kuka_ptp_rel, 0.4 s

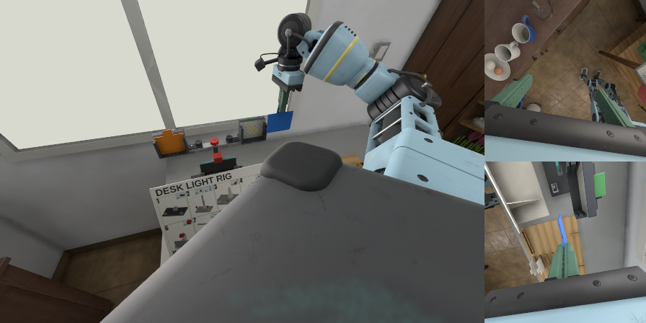R joints 105 87 -73 97 -86 112 -46, 338 -561 1175, 0 1 -100, 84 -55 -1, 1. L joints 7 116 12 105 117 -91 18, 347 478 1215, 0 0 -100, 0 -100 0, 110. Torso joints 511. Base. Head -49 43. Camera 77 -62 1441, 48 -55 -68, -75 -66 0

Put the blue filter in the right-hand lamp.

R: PTP_REL {A1 5.45, A2 -12.26, A3 -3.14, A4 -9.41, A5 -1.50, A6 1.89, A7 2.88}
R: GRIP(0.0)
L: PTP_REL {A1 0.38, A2 -0.08, A3 -0.08, A4 0.18, A5 -0.03, A6 -0.14, A7 0.12}
